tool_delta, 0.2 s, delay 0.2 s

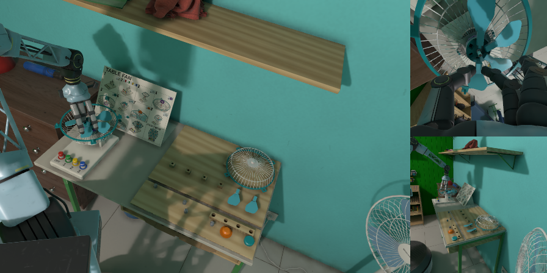R -434 944 973, 4 99 -14, 61 -14 -78, 9, tips 0 -17 176, 30 95 177, 0 15 178, -30 94 177. Camera 1151, 10 71 70, 99 -14 0

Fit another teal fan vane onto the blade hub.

R501499508500500500491t500508497i500500500m500489496r500500500
